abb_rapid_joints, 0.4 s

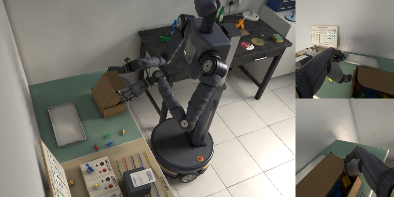R joints 11 13 -29 108 -25 -60 114, 603 -117 120, 70 49 -52, 57 -82 0, 1, tips 15 37 125, 21 53 126, 5 54 124, -12 48 121, -28 50 109. L joints 27 25 -54 127 -28 -94 105, 532 104 205, 68 -25 -69, -62 -70 -35, 60, tips 15 -9 124, 21 -84 125, 4 -84 125, -12 -85 122, -27 -87 109. Torso joints 732. Base. Camera 767 1248 1366, -22 -66 -71, -97 24 8
T_ROB_R: MoveAbsJ [11.1,12.9,-28.7,107.9,-24.8,-59.6,113.6], vmax, fine, tool0;
T_ROB_R: g_MoveTo 1.4;
T_ROB_R: Set_thumb [15.4,36.9,124.6];
T_ROB_R: Set_index [21.1,52.9,126.3];
T_ROB_R: Set_middle [4.5,53.8,124.3];
T_ROB_R: Set_ring [-11.9,48.3,121.3];
T_ROB_R: Set_little [-27.5,50.3,108.8];
T_ROB_L: MoveAbsJ [27.5,25.2,-53.6,126.5,-27.7,-93.8,104.9], vmax, fine, tool0;
T_ROB_L: g_MoveTo 60.0;
T_ROB_L: Set_thumb [15.2,-9.3,124.4];
T_ROB_L: Set_index [20.6,-84.3,125.5];
T_ROB_L: Set_middle [4.2,-84.3,125.3];
T_ROB_L: Set_ring [-12.3,-85.1,121.6];
T_ROB_L: Set_little [-27.3,-87.0,109.0];
Set_torso [732.3];
Set_base [0.0,0.0,0.0];

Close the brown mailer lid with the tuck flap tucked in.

T_ROB_R: MoveAbsJ [11.3,12.9,-28.9,107.5,-24.4,-59.7,113.2], vmax, fine, tool0;
T_ROB_R: g_MoveTo 0.0;
T_ROB_R: Set_thumb [15.7,44.4,122.6];
T_ROB_R: Set_index [20.5,48.5,123.8];
T_ROB_R: Set_middle [4.5,53.9,124.3];
T_ROB_R: Set_ring [-11.8,48.2,121.3];
T_ROB_L: MoveAbsJ [37.2,23.2,-57.1,124.4,-19.2,-93.2,90.2], vmax, fine, tool0;
T_ROB_L: g_MoveTo 60.2;
T_ROB_L: Set_thumb [15.3,-9.1,124.7];
T_ROB_L: Set_index [20.6,-84.5,125.5];
T_ROB_L: Set_middle [4.2,-84.3,125.6];
T_ROB_L: Set_ring [-12.3,-85.2,121.4];
T_ROB_L: Set_little [-27.2,-86.7,109.0];
